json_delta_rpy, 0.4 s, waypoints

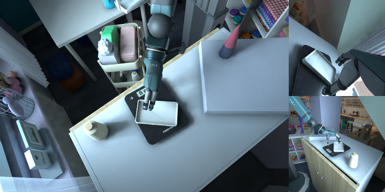R 598 441 1192, 33 13 -94, 64 69 32, 81, tips 17 -7 123, 21 89 126, 4 89 125. Camera 685 659 1760, -11 -38 -92, -83 54 -12

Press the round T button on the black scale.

{"arm": {"position": {"x": 45.2, "y": -22.2, "z": 12.3}, "rotation": {"roll": -2.8, "pitch": -16.1, "yaw": 3.4}, "grip": 0.73, "thumb": {"thumb_x": -2.2, "thumb_y": 11.4, "thumb_z": 1.8}, "index": {"index_x": 0.3, "index_y": -0.1, "index_z": -0.3}, "middle": {"middle_x": 0.1, "middle_y": 0.2, "middle_z": -0.1}}}
